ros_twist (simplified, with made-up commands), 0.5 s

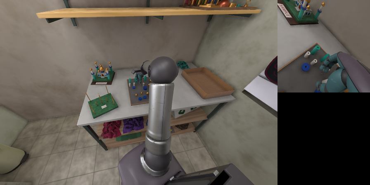R 619 -213 930, -1 0 -100, 100 -6 -1, 31, tips 15 24 124, 24 70 125, 7 70 125, -10 40 66, -22 39 60. Base. Camera 14 114 1466, 62 -33 -71, -47 -88 0

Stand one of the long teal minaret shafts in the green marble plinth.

twist: {linear: {x: 0.175, y: 0.058, z: -0.024}, angular: {x: 0.00, y: 0.00, z: -0.02}}
gripper: {position: 0.031}
thumb: {thumb_x: 0.000, thumb_y: 0.000, thumb_z: 0.000}
index: {index_x: 0.000, index_y: 0.000, index_z: 0.000}
middle: {middle_x: 0.000, middle_y: 0.000, middle_z: 0.000}
ring: {ring_x: 0.000, ring_y: 0.000, ring_z: 0.000}
little: {little_x: 0.000, little_y: 0.000, little_z: 0.000}
cmd_vel: {linear: {x: 0.000, y: 0.000}, angular: {z: 0.000}}
